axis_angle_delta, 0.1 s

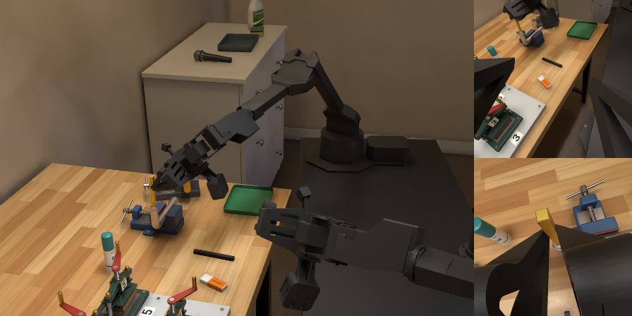R 510 -54 157, 71 -14 -69, -18 -98 1, 7. L 218 256 276, 41 -83 -39, -89 -26 -38, 66. Camera 202 1048 792, 10 -89 -45, -100 -10 -3

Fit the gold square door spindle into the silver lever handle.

right position: 0.0 0.0 -0.3; rotation: 0.15 0.98 -0.15 0.4; gripper: 0.0
left position: 0.0 0.0 0.0; rotation: -0.39 -0.76 -0.52 0.1
